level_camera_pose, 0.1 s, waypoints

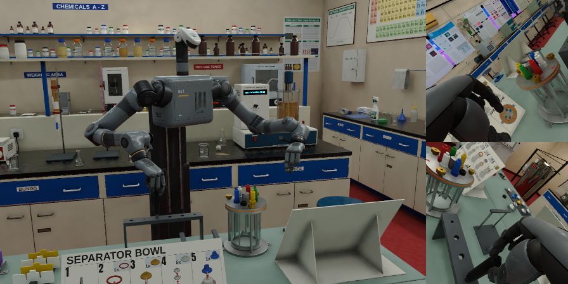R -232 472 1383, 1 100 0, 78 -1 -63, 3, tips 14 34 123, 25 64 124, 6 44 66, -13 41 58. L 333 449 1590, -12 94 -32, 33 35 88, 19, tips 16 -22 123, 26 -71 125, 6 -44 74, -13 -41 66. Base. Camera 730, 0 20 98, 100 2 0
R442618596501600500578499437003t500500500i500500500m500500500r500500500 L583612648488594468533535588019t500500500i500500500m500500500r500500500 B500500500

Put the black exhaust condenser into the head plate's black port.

R445611594501600500577499436000t506519494i498482493m500500499r500501500 L583612648488594468533534588018m500500499r500500499
